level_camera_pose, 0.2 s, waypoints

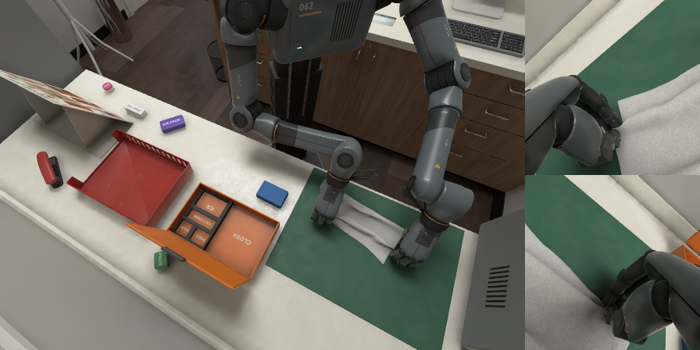R 168 785 247, 2 100 0, -46 0 -89, 0, tips 17 47 117, 25 57 122, 6 59 122, -14 61 121. L 362 785 136, -1 100 -2, 48 2 88, 0, tips 18 -47 118, 25 -60 123, 6 -59 123, -14 -58 121. Base. Camera 800, -5 89 45, 100 5 0
R542696312502600500454500411000t500500500i500500500m500500500r500500500 L590696284499600498548502588000t500500500i500500500m500500500r500500500 B500500500

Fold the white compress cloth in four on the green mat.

R542697313501600500454500411000t503516492i499485495m500494499r500496500 L591697285499600499548501588000t503482491i498519493m500507497r500502500
